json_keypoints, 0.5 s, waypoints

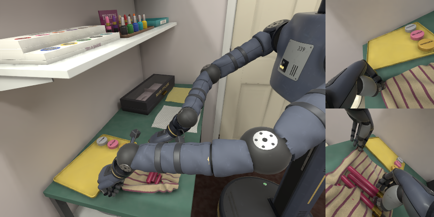R 601 111 492, 6 2 -100, 99 -9 5, 23, tips 15 28 124, 21 66 126, 4 65 125, -13 66 122, -27 68 109. L 732 234 493, -9 -20 -98, -99 9 7, 0, tips 17 -40 125, 17 -51 125, 4 -48 126, -13 -47 122, -28 -49 109. Base. Camera 524 623 1021, 8 -86 -50, -100 -6 -6
{"right": {"points": [594.4, 108.7, 611.4, 579.8, 113.4, 490.5, 622.3, 109.3, 492.7], "thumb": [15.3, 27.9, 124.5], "index": [21.4, 66.0, 125.8], "middle": [4.4, 65.1, 125.0], "ring": [-12.6, 65.8, 121.8], "little": [-27.2, 67.9, 109.2]}, "left": {"points": [742.5, 258.1, 610.3, 722.0, 235.0, 493.9, 741.8, 233.2, 492.5], "thumb": [16.6, -40.5, 124.7], "index": [16.9, -50.6, 125.4], "middle": [4.0, -47.6, 126.0], "ring": [-12.9, -47.3, 121.5], "little": [-28.0, -49.3, 109.2]}, "base": [0.0, 0.0, 0.000]}

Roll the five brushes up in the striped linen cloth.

{"right": {"points": [594.5, 108.7, 611.3, 580.0, 113.3, 490.4, 622.2, 109.3, 492.7], "thumb": [16.3, 26.6, 124.4], "index": [21.4, 66.3, 126.0], "middle": [4.4, 65.2, 125.0], "ring": [-12.6, 66.0, 121.8], "little": [-27.1, 67.9, 109.2]}, "left": {"points": [742.1, 258.4, 610.7, 721.5, 235.2, 494.3, 741.4, 233.4, 492.9], "thumb": [17.6, -65.2, 113.8], "index": [19.2, -35.8, 119.6], "middle": [4.3, -40.5, 121.7], "ring": [-12.9, -48.5, 121.5], "little": [-27.9, -49.5, 109.2]}, "base": [0.0, 0.0, 0.001]}
